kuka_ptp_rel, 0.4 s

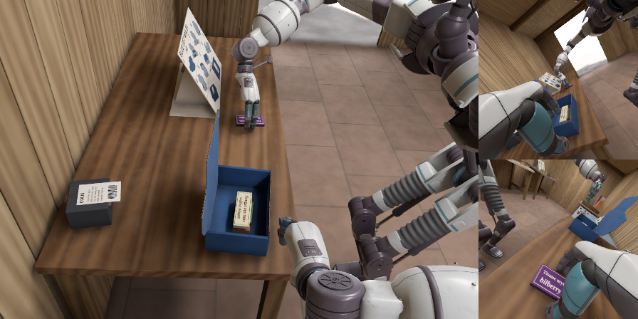R joints 119 67 -114 106 124 -50 -76, 595 -283 801, -1 3 -100, -6 100 3, 78, tips 21 9 153, 30 107 154, 6 107 154. L joints 94 92 -73 100 149 -71 -86, 543 468 993, 3 -37 -93, -16 91 -37, 54, tips 21 -21 154, 30 -95 155, 6 -95 155. Torso joints 412. Base. Camera 714 922 1673, -6 -74 -67, -100 2 7

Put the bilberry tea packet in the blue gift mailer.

R: PTP_REL {A1 0.07, A2 0.19, A3 0.06, A4 0.28, A5 -0.28, A6 0.25, A7 0.06}
R: GRIP(54.9)
R: SET_thumb({thumb_x -0.7, thumb_y 13.6, thumb_z 0.0})
R: SET_index({index_x 0.0, index_y -11.7, index_z 0.0})
R: SET_middle({middle_x 0.0, middle_y -11.4, middle_z -0.2})
L: GRIP(54.0)
